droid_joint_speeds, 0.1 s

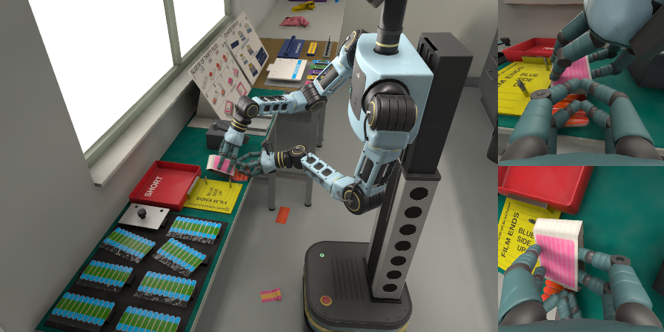R joints 29 16 -39 91 29 -74 121, 551 -51 837, 40 29 -87, 20 -95 -23, 45, tips 19 -64 131, 19 -3 121, -19 -6 122, -19 -64 130. L joints 2 3 -56 89 -70 -53 172, 484 -32 831, 97 -5 -25, -6 -100 0, 0, tips 19 6 130, 19 -7 130, -19 -7 130, -19 7 129. Torso joints 712. Base. Camera 335 1083 1675, 9 -79 -60, -100 -8 -3

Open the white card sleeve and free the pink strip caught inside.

[0.00, 0.00, 0.00, 0.00, 0.00, 0.00, 0.00, 0.57, 0.000, 0.000, 0.000, 0.000, 0.021, 0.015, 0.000, 0.027, 0.012, 0.000, 0.008, 0.015, 0.00, 0.00, 0.00, 0.00, 0.00, 0.00, 0.00, 1.00, 0.000, 0.000, 0.000, 0.000, 0.000, 0.000, 0.000, 0.000, 0.000, 0.000, 0.000, 0.000, 0.000, 0.000, 0.000, 0.00]
